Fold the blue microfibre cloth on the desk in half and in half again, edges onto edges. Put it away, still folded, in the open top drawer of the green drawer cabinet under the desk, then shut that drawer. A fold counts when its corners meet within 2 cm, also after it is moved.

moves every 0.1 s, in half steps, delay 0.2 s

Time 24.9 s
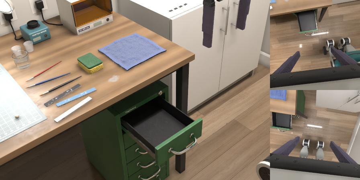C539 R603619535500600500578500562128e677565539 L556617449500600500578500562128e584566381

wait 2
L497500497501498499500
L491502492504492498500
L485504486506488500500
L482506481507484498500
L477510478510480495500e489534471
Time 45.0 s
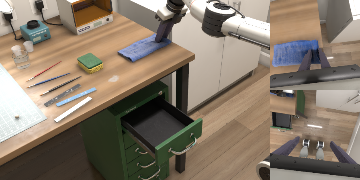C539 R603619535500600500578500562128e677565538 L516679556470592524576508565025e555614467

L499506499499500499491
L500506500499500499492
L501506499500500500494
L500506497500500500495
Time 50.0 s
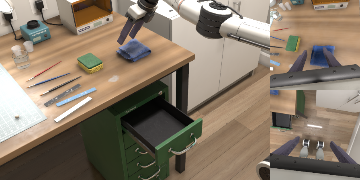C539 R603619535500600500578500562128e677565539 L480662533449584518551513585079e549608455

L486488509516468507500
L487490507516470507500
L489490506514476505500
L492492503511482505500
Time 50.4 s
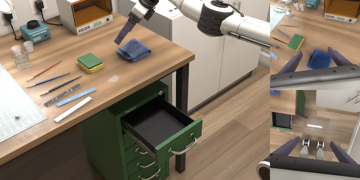C539 R603619535500600500578500562128e677565539 L476659535441579514526502596114e551608459

L497496503506490503500
L499498501
hold
L500502500500500500500
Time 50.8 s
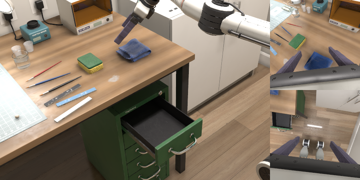C539 R603619535500600500578500562128e677565539 L476658536439578513520499598114e552608460

hold
L500504500
L497520500
L496544502
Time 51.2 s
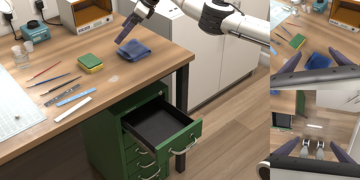C539 R603619535500600500578500562128e677565539 L476658536439578513520499598114e552608460

L496562502e497524506
L496570502499500501500e500528508
L496562502e502526507
L499550501
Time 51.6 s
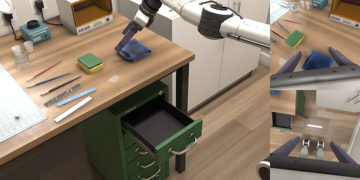C539 R603619535500600500578500562128e677565539 L475671536438578513520499598114e552613461

L500532500
L500522500
hold
L500506500
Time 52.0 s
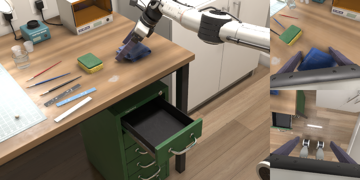C539 R603619535500600500578500562128e677565539 L474679536438577513520500598114e552617462

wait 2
L500506500501500499460
L500506500501500499460
L500506500501500499460
hold
L502504504501502499460
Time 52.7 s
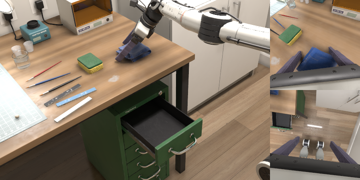C539 R603619535500600500578500562128e677565539 L474679536438577512519500598104e552617462

L500504506501502499490
L502504504501500499490
L500504503501500499490
L502504504501502499490
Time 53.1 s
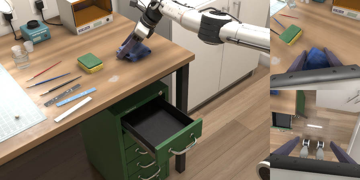C539 R603619535500600500578500562128e677565539 L474679536438577512519500598071e552617462

L500506503500502500490
L499506499500500500490
L500506500500500500490
L500504506501500499490
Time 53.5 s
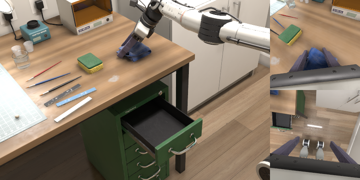C539 R603619535500600500578500562128e677565539 L474679536438577512520500598052e552617462

L502504504501500499490
L500506503500500500490
L502504504500502500490
L502504504501502499490
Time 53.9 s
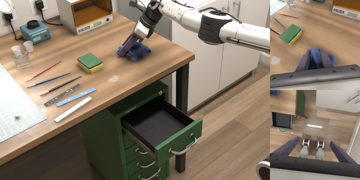C539 R603619535500600500578500562128e677565539 L474679536438578512519500598038e552617462

L500504503501500499490
L500504503501500499490
L500504503500502500490
L500504503500502500490
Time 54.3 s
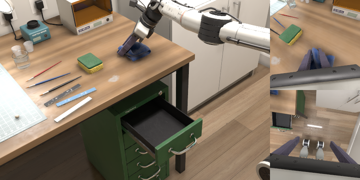C539 R603619535500600500578500562128e677565539 L474679536438578512519500598028e552617462

L502504504500500500490
L502504504501500499490
L500504503501502499493
L500504503500502500493
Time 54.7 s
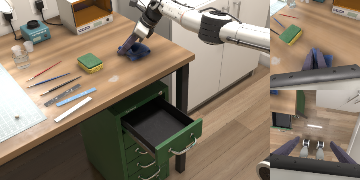C539 R603619535500600500578500562128e677565539 L474679536438578512519500598014e552617462

L500504503500500500493
L501498501500500500494
L503488500500500500494
L503470497
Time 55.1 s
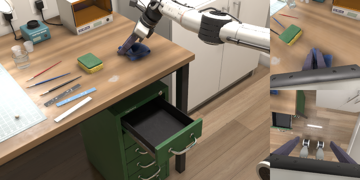C539 R603619535500600500578500562128e677565539 L474679536438578512519500598013e552617462

L503456494
L504448493
L504442490
L504442490
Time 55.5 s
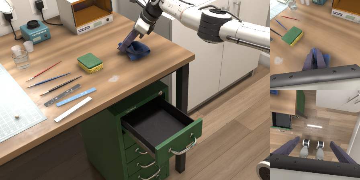C539 R603619535500600500578500562128e677565539 L475672535438578512519500598013e551613460

L507450490e500468483
L505466491
hold
hold
